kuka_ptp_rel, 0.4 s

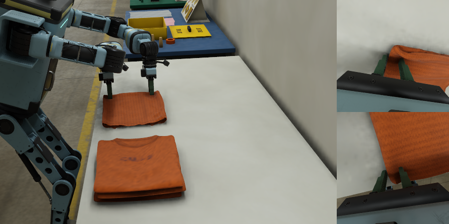R joints 93 -5 -103 97 73 -90 100, 307 73 820, 0 -15 -99, 10 -98 15, 33. L joints 90 28 -87 89 76 -74 67, 506 91 822, 0 -17 -99, 10 -98 17, 34. Torso joints 451. Base. Camera 532 -1828 1584, 3 91 -41, 100 -4 -3

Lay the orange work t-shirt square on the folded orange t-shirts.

R: PTP_REL {A1 -0.01, A2 -0.52, A3 0.05, A4 -0.61, A5 0.09, A6 -0.19, A7 -0.10}
R: GRIP(18.8)
L: PTP_REL {A1 -0.01, A2 0.42, A3 0.08, A4 0.25, A5 0.05, A6 0.02, A7 -0.20}
L: GRIP(18.8)
